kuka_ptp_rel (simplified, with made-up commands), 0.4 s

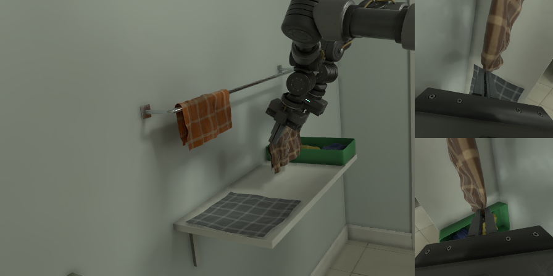R joints 102 17 -117 93 -59 -19 74, 655 -146 991, 50 0 -87, 87 1 50, 8. L joints 105 1 -122 85 -57 -13 85, 653 51 991, 50 1 -86, -86 0 -50, 2. Torso joints 784. Base. Camera 41 1253 1339, 57 -79 -23, -82 -56 -12

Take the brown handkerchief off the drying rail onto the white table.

R: PTP_REL {A1 -2.07, A2 -0.88, A3 -0.53, A4 -4.77, A5 1.94, A6 1.37, A7 -3.40}
R: GRIP(5.1)
L: PTP_REL {A1 -1.72, A2 -1.59, A3 -2.19, A4 -5.23, A5 2.67, A6 2.53, A7 -2.59}
L: GRIP(5.5)
